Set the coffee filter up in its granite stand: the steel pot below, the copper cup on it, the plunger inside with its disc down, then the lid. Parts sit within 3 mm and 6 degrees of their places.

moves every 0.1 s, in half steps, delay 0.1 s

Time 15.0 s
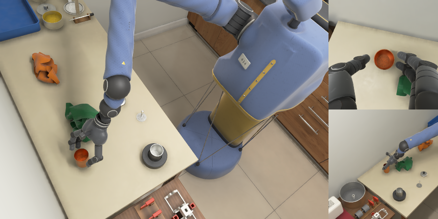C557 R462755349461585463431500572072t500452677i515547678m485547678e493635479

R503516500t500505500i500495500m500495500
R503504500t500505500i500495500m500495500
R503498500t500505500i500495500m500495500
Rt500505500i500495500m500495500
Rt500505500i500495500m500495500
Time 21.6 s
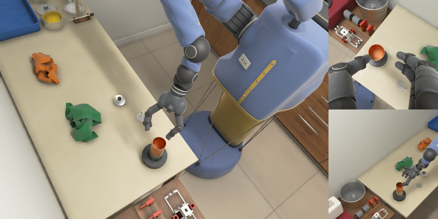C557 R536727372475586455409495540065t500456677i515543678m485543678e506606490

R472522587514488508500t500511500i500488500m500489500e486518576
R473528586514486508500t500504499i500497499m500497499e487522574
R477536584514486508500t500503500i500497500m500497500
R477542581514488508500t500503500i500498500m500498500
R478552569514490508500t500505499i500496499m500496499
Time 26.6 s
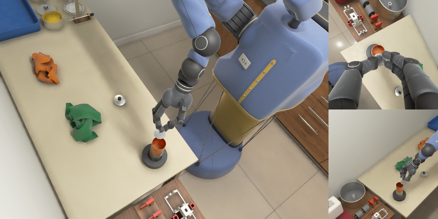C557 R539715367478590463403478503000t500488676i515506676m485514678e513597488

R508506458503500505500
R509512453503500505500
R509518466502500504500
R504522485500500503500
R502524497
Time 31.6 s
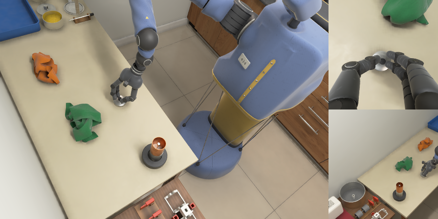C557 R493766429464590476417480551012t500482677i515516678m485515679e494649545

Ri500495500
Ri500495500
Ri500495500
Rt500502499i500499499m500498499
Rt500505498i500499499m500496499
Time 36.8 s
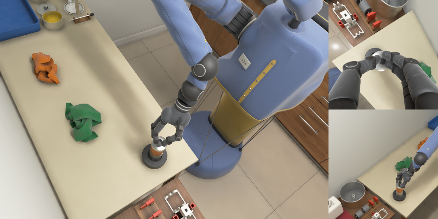C557 R539730359473590465404475510005t500483677i515506677m485515678e505613470

hold
Rt500503499m500495498
Rt500501500m500498500
R503496500t500499500i500501500m500501500
R503484500t500498500i500503500m500502500
R503470500t500496500i500504500m500503500
R508450506t500496500i500505500m500504500
R515436520i500509501
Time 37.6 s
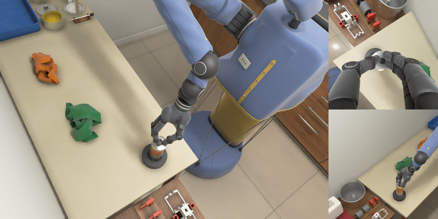C557 R539727359473590465404475510010t500480677i515509677m485517679e506612471

R528434542t500490500i500517501m500510500e516460551
R541442561t500483499i500523500m500517499e517460556
R545458569t500477499i500526500m500523499e512468556
R543474565t500477499i500526500m500524499e507478546
R533484552t500486500e504486537
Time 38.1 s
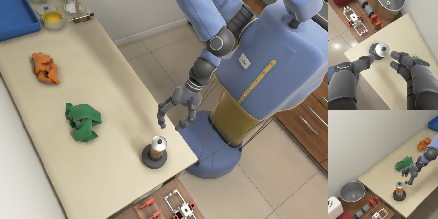C557 R547712371473589464404475510049t500462677i515532678m485534678e511601484

R524490534m500509500e502492527
R514494518
R508498506
hold
hold
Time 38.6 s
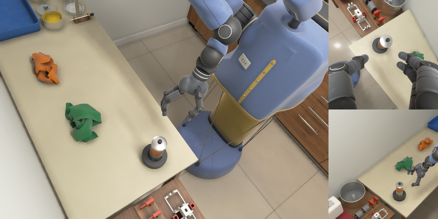C557 R552710380473589465404475510079t500448677i515550678m485550678e512598489

hold
hold
hold
hold
hold
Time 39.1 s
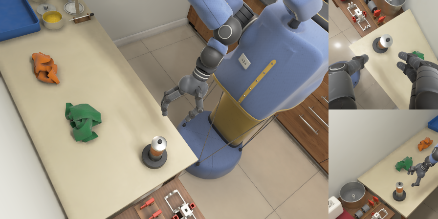C557 R552710380473590465404475510079t500448677i515550678m485550678e512598489

hold
hold
hold
hold
hold
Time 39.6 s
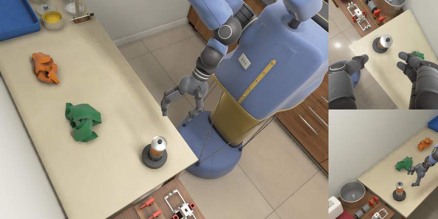C557 R552710380473590465404475510079t500448677i515550678m485550678e512598489

done
